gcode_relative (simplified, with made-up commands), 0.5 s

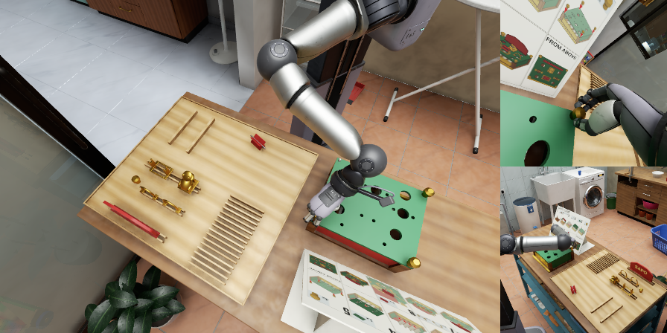R 381 -491 117, 0 1 -100, 5 -100 -1, 14, tips 6 26 103, 21 50 104, 3 56 105, -9 36 47. Base. Camera 466 -730 748, -43 23 -88, 51 86 -3

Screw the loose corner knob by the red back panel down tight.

G91 G1 X0.0 Y-0.7 Z0.0 A0.0 B0.0 C0.0 S1.0
M100 (thumb) -0.3 -6.3 4.2
M100 (index) 0.3 1.9 1.4
M100 (middle) 0.9 3.7 2.0
